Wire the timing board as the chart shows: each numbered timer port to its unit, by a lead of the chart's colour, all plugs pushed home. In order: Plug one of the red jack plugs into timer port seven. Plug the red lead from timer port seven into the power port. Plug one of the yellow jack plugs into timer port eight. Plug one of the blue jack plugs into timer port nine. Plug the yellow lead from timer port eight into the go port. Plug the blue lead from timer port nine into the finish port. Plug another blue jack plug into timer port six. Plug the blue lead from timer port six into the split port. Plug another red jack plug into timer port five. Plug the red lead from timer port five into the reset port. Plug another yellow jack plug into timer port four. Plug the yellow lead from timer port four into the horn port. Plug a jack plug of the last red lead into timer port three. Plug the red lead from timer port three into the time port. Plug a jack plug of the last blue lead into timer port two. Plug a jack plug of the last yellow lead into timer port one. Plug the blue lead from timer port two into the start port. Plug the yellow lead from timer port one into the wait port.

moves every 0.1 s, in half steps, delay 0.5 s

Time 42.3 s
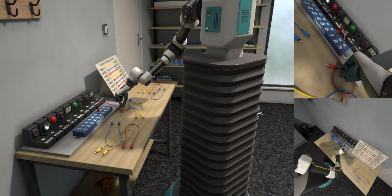C520 R456636599500600500401500487000t514539625i517551625m506544572r490540564l479539558e547551630

R494496495488484497500r500500501
R496496495490488497500
R498496497494492499500
R498496497497496500500
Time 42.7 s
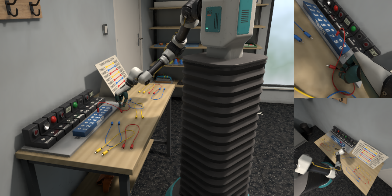C520 R456636598501600497401500483001t515534624i516558627m506544573r490540564l479539558e546550631

hold
R500502497
R502510496
R502516496
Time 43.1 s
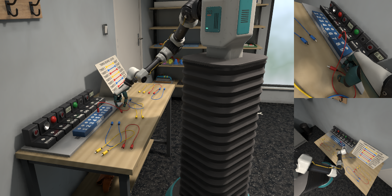C520 R454636597504599488404500472014t515526624i515567625m506544574r490540566l478539559e542547632

R502520493
R503516485
R504506479
R505500476
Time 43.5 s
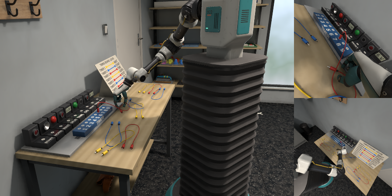C520 R454637597504599487404500471014t515526624i515567625m506544574r490540566l478539559e541548631

R505500476
R504500479
R503498485
R503498490
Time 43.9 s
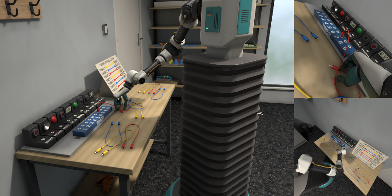C520 R454641595504599487404500471014t515526624i515567625m506544574r490540566l478539559e543552628

hold
hold
Rt501505500i500496500
hold
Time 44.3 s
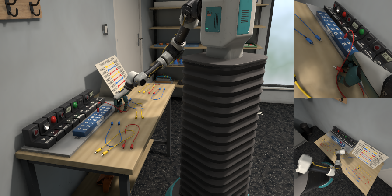C520 R455641591504599487404500471014t515526624i515567625m506544574r490540566l478539559e544555626

Ri500496500
Rt500504500i500495500
Rt500504500
Rt500504500i500495500
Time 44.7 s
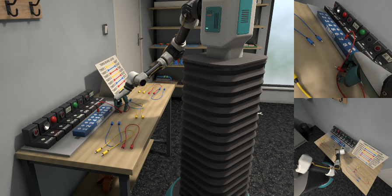C520 R455641591504599487404500471014t514526624i515567625m506544574r490540566l478539559e544555625

R500498497t500505500i501495500
Rt500505500i501495500
Rt500501500i500499500
Rt501506498i501493498m500500499r500500499
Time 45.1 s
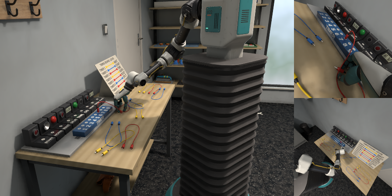C520 R455641591504599487404500471008t515531624i515563625m506544574r490540566l478539559e544555625

Rt501511496i502488496m500500497r500500497l501500497
Rt501511497
Rm500500497r500500497
Ri501490497m500500497r500500497l501500498
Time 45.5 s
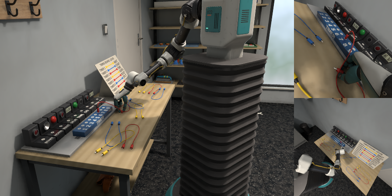C520 R455641591504599487404500471002t515534625i516559626m506544574r490540566l478539559e544555625

Rm500500497l500500498
Rm500500497r500500497l500500498
Rm500500497r500500497l500500498
R501498502
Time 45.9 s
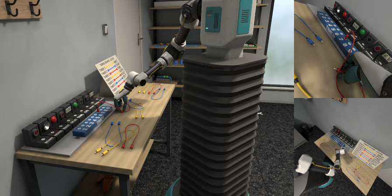C520 R455641591504599487404500471001t515535624i516557626m506544571r490540563l479539557e544555625

R505496506m500500497r500501498l500501498
R507494512500502500500
R509492518500508500500m500500497
R509490518500516500500m500501498r499501499l500501499
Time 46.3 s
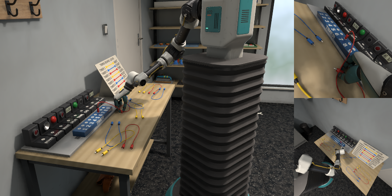C520 R455641591504599487404500471001t515535625i516557626m506544568r490540560l479539555e544555625

R509494515500526500500
R508496514500532500500
R508498514500534500500r500501499l500501499
R508496514500534500500
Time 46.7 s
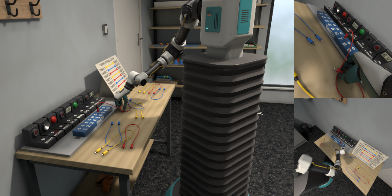C520 R456641593504599487404500472001t515535625i516557626m506544565r491541558l479540552e545553628

R508498514500534500500
R508498514501532502500
R509500515500532500500
R508500514500526500500
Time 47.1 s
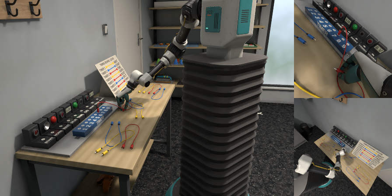C520 R458640597501599486400500491001t515535625i516557626m506545563r490541557l478541551e549553628

R506502511500514500500
R503502508502506499500t501506498i501494498
Rt500501500i500499500
Rt500498500i500502500
